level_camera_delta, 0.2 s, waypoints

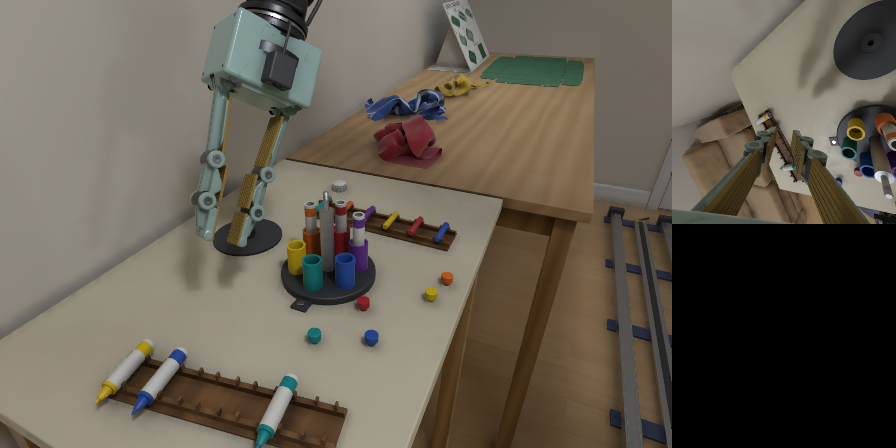R -144 273 473, -25 82 -51, 77 49 42, 31. Camera 407, -1 50 86, 100 2 0

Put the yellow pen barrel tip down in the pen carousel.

R461525479473545462500
